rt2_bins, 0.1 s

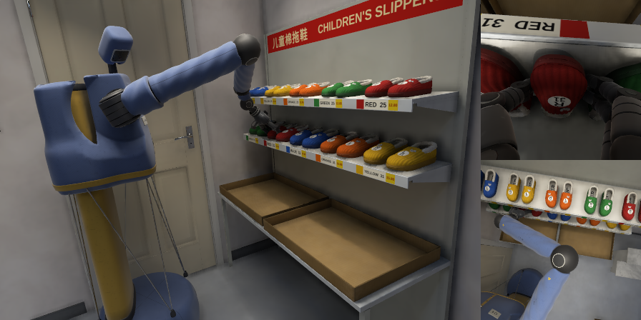R 889 74 412, 66 9 -74, -13 99 1, 79, tips 0 -54 176, 15 47 178, -15 48 178. Base. Camera 172 -1548 729, 27 93 -26, 95 -31 -9

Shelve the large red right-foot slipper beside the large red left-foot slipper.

0 128 128 128 128 128 128 146 128 120 129 128 134 129 128 134 129 128 128 128
